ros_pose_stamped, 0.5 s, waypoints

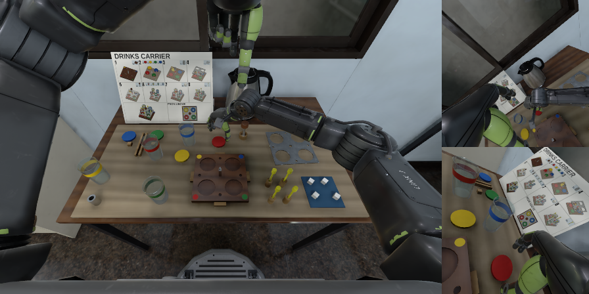R 578 6 73, -1 0 -100, 71 70 0, 69, tips 15 5 124, 24 89 125, 6 89 125, -10 40 66, -21 39 59. L 425 -35 430, 0 0 -100, -100 0 0, 96, tips 15 12 123, 23 -106 124, 6 -106 125, -10 -40 66, -21 -39 60. Base. Head 0 52. Camera 100 0 590, 62 0 -79, 0 -100 0
right_pose: {position: {x: 0.5783, y: 0.0056, z: 0.0732}, orientation: {x: -0.386, y: -0.923, z: 0.000, w: 0.004}}
right_gripper: {position: 0.0688}
right_thumb: {thumb_x: 0.0151, thumb_y: 0.0049, thumb_z: 0.1244}
right_index: {index_x: 0.0235, index_y: 0.0886, index_z: 0.1254}
right_middle: {middle_x: 0.0060, middle_y: 0.0887, middle_z: 0.1253}
right_ring: {ring_x: -0.0098, ring_y: 0.0399, ring_z: 0.0662}
right_little: {little_x: -0.0213, little_y: 0.0387, little_z: 0.0595}
left_pose: {position: {x: 0.4252, y: -0.0354, z: 0.4298}, orientation: {x: -0.707, y: 0.707, z: 0.001, w: 0.000}}
left_gripper: {position: 0.0960}
left_thumb: {thumb_x: 0.0150, thumb_y: 0.0123, thumb_z: 0.1230}
left_index: {index_x: 0.0232, index_y: -0.1055, index_z: 0.1243}
left_middle: {middle_x: 0.0059, middle_y: -0.1062, middle_z: 0.1253}
left_ring: {ring_x: -0.0098, ring_y: -0.0405, ring_z: 0.0660}
left_little: {little_x: -0.0214, little_y: -0.0393, little_z: 0.0596}
base: {forward: 0.0000, left: 0.0000, turn_left: 0.000}
head: {pan: -0.001, tilt: 0.900}

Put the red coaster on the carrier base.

right_pose: {position: {x: 0.5808, y: 0.0084, z: 0.0244}, orientation: {x: -0.384, y: -0.923, z: -0.002, w: -0.001}}
right_gripper: {position: 0.0683}
right_thumb: {thumb_x: 0.0151, thumb_y: 0.0048, thumb_z: 0.1242}
right_index: {index_x: 0.0234, index_y: 0.0884, index_z: 0.1253}
right_middle: {middle_x: 0.0064, middle_y: 0.0882, middle_z: 0.1253}
right_ring: {ring_x: -0.0098, ring_y: 0.0400, ring_z: 0.0668}
right_little: {little_x: -0.0209, little_y: 0.0387, little_z: 0.0597}
left_pose: {position: {x: 0.4250, y: -0.0360, z: 0.4299}, orientation: {x: -0.707, y: 0.707, z: 0.001, w: 0.000}}
left_thumb: {thumb_x: 0.0150, thumb_y: 0.0120, thumb_z: 0.1231}
left_index: {index_x: 0.0233, index_y: -0.1056, index_z: 0.1243}
left_middle: {middle_x: 0.0055, middle_y: -0.1062, middle_z: 0.1253}
left_ring: {ring_x: -0.0099, ring_y: -0.0404, ring_z: 0.0666}
left_little: {little_x: -0.0212, little_y: -0.0393, little_z: 0.0594}
base: {forward: 0.0001, left: 0.0000, turn_left: 0.000}
